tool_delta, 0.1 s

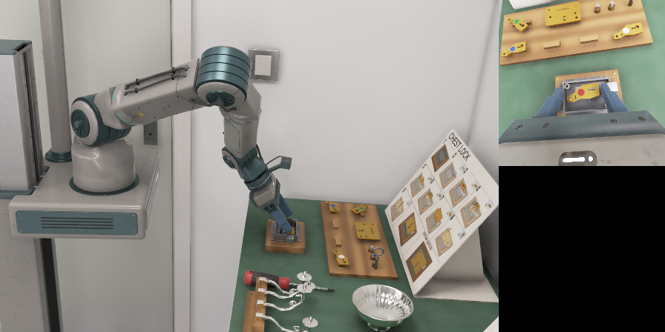R 129 724 1365, 58 81 1, -8 6 -100, 68. Base. Camera 779, 2 39 92, 100 -4 0

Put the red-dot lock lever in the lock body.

R506498492500500500500 B500500500
